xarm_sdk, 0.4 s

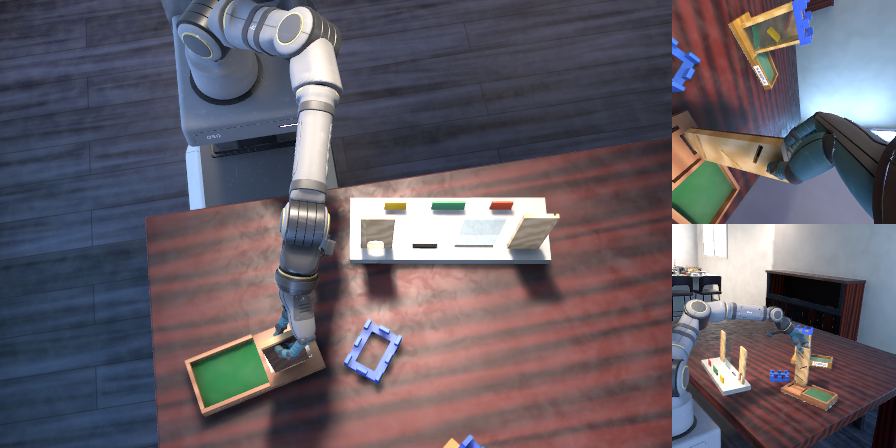R 658 51 202, 15 -54 -83, 97 24 2, 9, tips 12 25 104, 16 46 105, 4 47 105. Base. Camera 975 129 1398, -39 3 -92, 15 99 -3
arm.set_servo_cartesian([657.6, 51.0, 202.1, 178.9, 33.8, 103.3])
arm.set_gripper_position(90)
arm.move_thumb(12.2, 25.1, 104.4)
arm.move_index(16.5, 45.8, 105.0)
arm.move_middle(3.9, 46.7, 105.4)
base.move(0.0, 0.0, 0.0)

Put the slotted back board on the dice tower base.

arm.set_servo_cartesian([654.8, 49.8, 196.9, 178.9, 33.7, 103.3])
arm.set_gripper_position(0)
arm.move_thumb(13.1, 37.3, 101.3)
arm.move_index(16.4, 37.1, 101.4)
arm.move_middle(3.4, 43.0, 103.2)
base.move(0.1, 0.1, 0.0)
